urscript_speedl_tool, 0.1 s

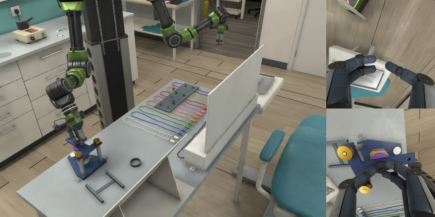R -381 775 935, 0 100 2, -71 -1 71, 13, tips 0 -17 144, 12 18 146, -12 9 144. L 371 728 1882, 0 100 0, 34 0 94, 17, tips 0 18 130, 12 -17 131, -12 -16 130. Base. Camera 909, -2 55 83, 100 3 0

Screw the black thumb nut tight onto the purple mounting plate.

speedl(in_tool([-0.002, -0.003, -0.001, 0.03, -0.02, 1.01]), a=5) # right
rq_move(255) # right
set_thumb([0.000, -0.076, 0.036]) # right
set_index([0.000, 0.069, 0.025]) # right
set_middle([0.000, 0.041, 0.013]) # right
speedl(in_tool([0.000, 0.000, 0.000, 0.00, 0.00, 0.00]), a=5) # left
rq_move(220) # left
set_thumb([0.000, 0.000, 0.000]) # left
set_index([0.000, 0.000, 0.000]) # left
set_middle([0.000, 0.000, 0.000]) # left
set_base([0.000, 0.000, 0.00])
